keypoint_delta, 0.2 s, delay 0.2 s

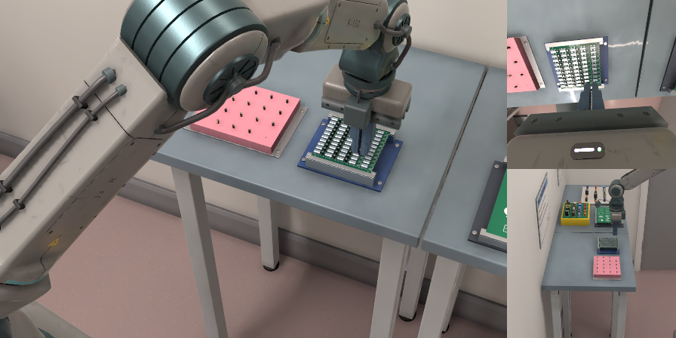R 114 784 716, -1 100 0, 90 1 -43, 3. Camera 1651, -4 76 65, 100 5 0

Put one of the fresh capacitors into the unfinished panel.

R498507502507501497499501501
